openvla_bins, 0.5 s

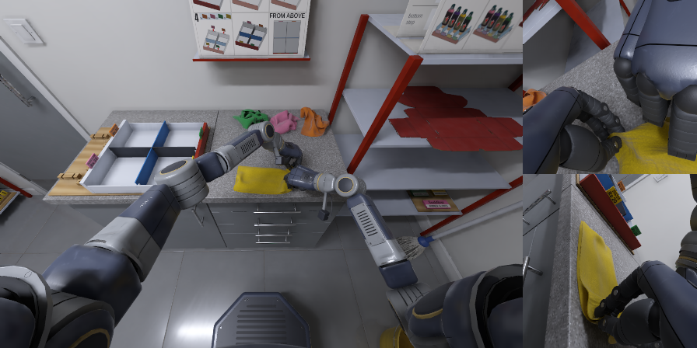R 113 42 735, -15 22 96, -89 -45 -4, 0, tips 13 39 125, 24 47 125, 6 51 126, -10 43 56, -22 41 51. L 122 -26 793, 4 60 80, -96 25 -14, 0, tips 18 -45 122, 27 -56 125, 5 -54 124, -10 -43 56, -22 -41 51. Base. Head 0 52. Camera 636, 0 -61 -79

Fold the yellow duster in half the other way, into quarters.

127 128 128 128 128 128 0 128 128 128 128 128 128 128 128 128 128 128 128 128 128 128 127 128 128 128 128 128 0 128 128 128 128 129 128 128 128 128 128 128 128 128 128 128 128 128 128 128 128
